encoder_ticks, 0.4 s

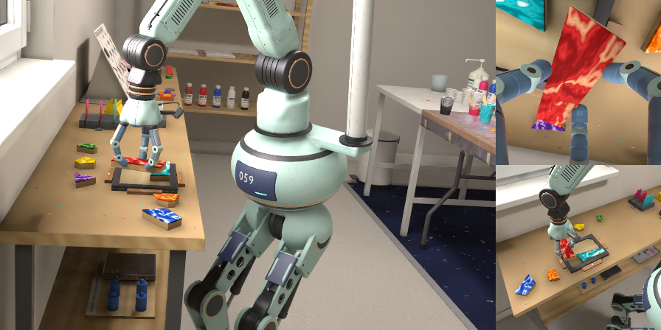R joints 5 21 113 0 37 -40, 421 -46 73, -1 -2 -100, 82 57 -2, 53, tips 0 -37 147, 28 18 146, -28 18 146. Torso joints 233. Base. Camera 1357 1045 499, -74 -61 -28, -65 75 10
2109,2288,3330,2045,2473,1593,53,0,-37,147,28,18,146,-28,18,146,233,0,0,2048

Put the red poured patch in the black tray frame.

2107,2291,3386,2041,2419,1445,38,0,-31,146,27,13,145,-27,14,145,233,0,0,2048
